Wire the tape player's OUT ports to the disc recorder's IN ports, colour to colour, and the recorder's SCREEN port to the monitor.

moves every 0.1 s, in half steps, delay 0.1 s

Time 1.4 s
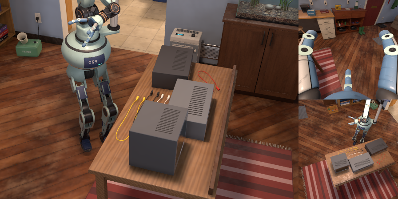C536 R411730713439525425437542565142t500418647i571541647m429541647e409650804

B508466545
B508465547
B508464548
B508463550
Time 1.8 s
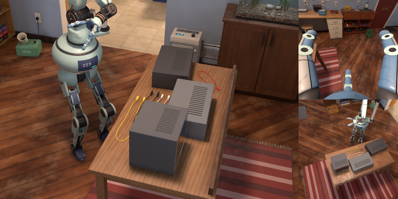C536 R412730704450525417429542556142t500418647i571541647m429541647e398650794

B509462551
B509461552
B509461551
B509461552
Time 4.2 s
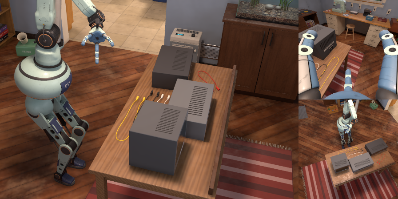C536 R438730669512525404409542500142t500418647i571541647m429541647e371650731

hold
hold
hold
hold
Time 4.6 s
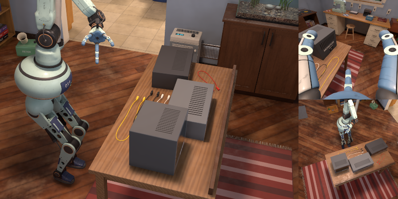C536 R438730669511525404409542500142t500418647i571541647m429541647e371650731

R523512505510488500500t500505500i495497500m505497500
R547526511520476501500t500512500i490494500m510494500
R557532513525472499500t500511500i490494500m510494500
R560534514524470501500t500509499i491495499m509495499
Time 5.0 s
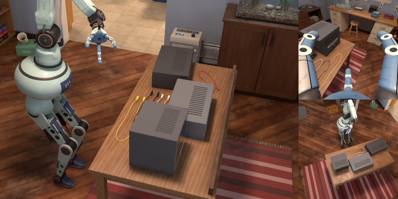C536 R443733671519532407409542495135t500424647i565537647m435537647e370650731

R563534512524470501500t500506500i491495500m509495500
R563534512526470504500t500505500i490495500m510495500
R563534512526470504500t500506500i490494500m510494500
R565536513524470503500t500507500i490494500m510494500
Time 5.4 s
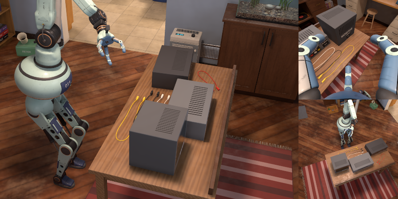C536 R457741674537548421411542484109t500435647i553531647m447531647e371650731

R567538513523470505500t500508500i490494500m510494500
R567538513523468505500t500508500i490494500m510494500
R565538511524468503500t500508500i490494500m510494500
R565536511524468503500t500509500i490494500m510494500
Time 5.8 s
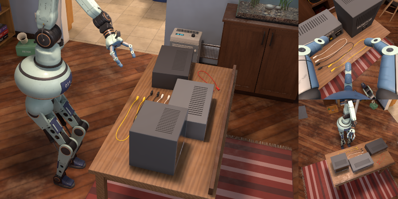C536 R472750677550563440414542472084t500444647i541524647m459524647e378651730

R565536511524468503500t500509500i489494500m511494500
R565536511522468503500t500511500i489494500m511494500
R566536509522468503500t500512500i489494500m511494500
R564534508522468503500t500512500i491495500m509495500
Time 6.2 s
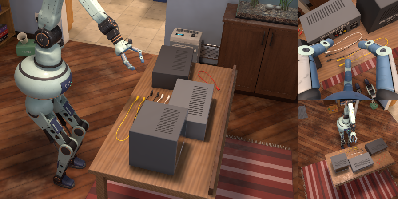C536 R486759680559572465420546460057t500456647i529517647m471516647e389654725

R561532510520468501500t500512500i495497500m505497500
R559530509518470500500t500513500i497498500m503498500
R558530507518470500500t500503499i495497498m505497498
R554532508519470498500t500510495i484491492m516491492
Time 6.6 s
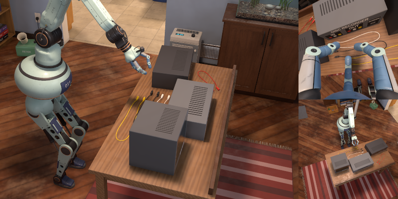C536 R500767683563577490430551451034t500472647i520512647m480512647e401661718

R549536509519470498500t500504499i496497498m504497498
R544538514516470500500t500511497i490494495m510494495
R537540517516472500500t500515495i486492492m514492492
R530544521518470500500t500497502i505503503m495503503
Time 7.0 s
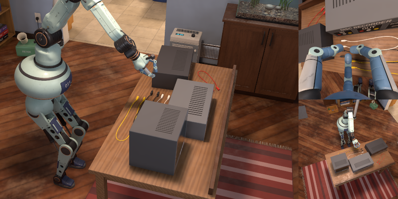C536 R510775686562577515441558444014t500480644i511506643m489506643e413670709

R521548523520470501500t500492504i513508506m487508506
R515550524520472501500
R509548525518472500500
R504546526518472500500
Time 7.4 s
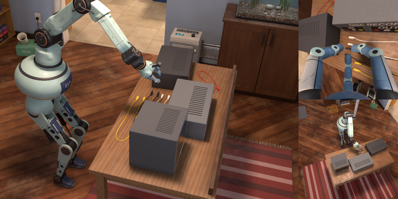C536 R515785692556574539453566441024t500478646i517509646m483509646e424682702

R502548527520472501500
R500548527520472501500
R501550525519472498500
R503550523519472498500
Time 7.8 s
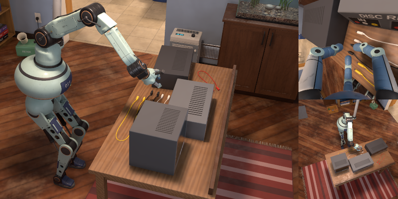C536 R516795699544567560466574443028t500478646i519511646m481511646e432696696

R504560526516476500500
R507564524513480499500
R505540515
R501512504502498498500
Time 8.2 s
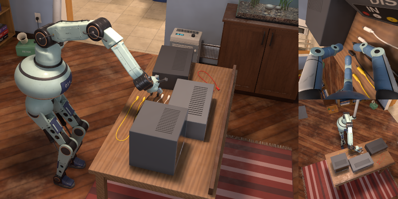C536 R516807704532558574477581446028t500478646i519511646m481511646e439714692

R498500500
R498500500500500500500
Rt500509500i497499500m503499500
Rt500519494
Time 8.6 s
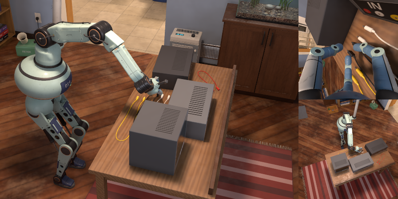C536 R516809705532557576478582447028t500478646i519511646m481511646e440716692

Rt500526485
Rt500527480
Rt500523478
Rt500518482
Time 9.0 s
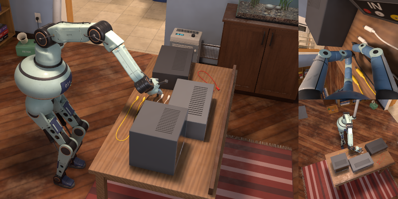C536 R516809705532557575478582447013t500505633i516510646m484510646e440716692

Rt500514484
Rt500509483
Rt500505490
Rt500501494
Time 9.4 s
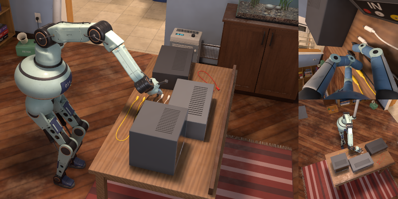C536 R516809705532557575478582447027t500526610i516510646m484510646e440716692

Rt500500496
Rt500500496
Rt500500496
R500506498
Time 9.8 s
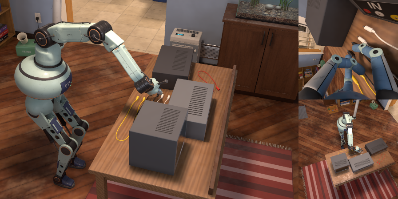C536 R516809705532557575478582447028t500528602i516510646m484510646e440716692

R497536495
R495562495
R495548497t500500501
R498518498
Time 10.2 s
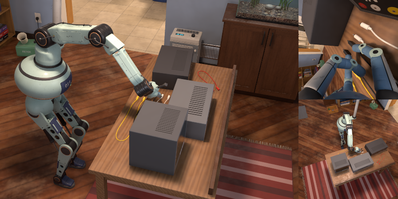C536 R516816704532557576478582447028t500528599i516510646m484510646e441721690

R500502500500500500500t500500502
hold
R503500507t500501502
R513498542500498500500
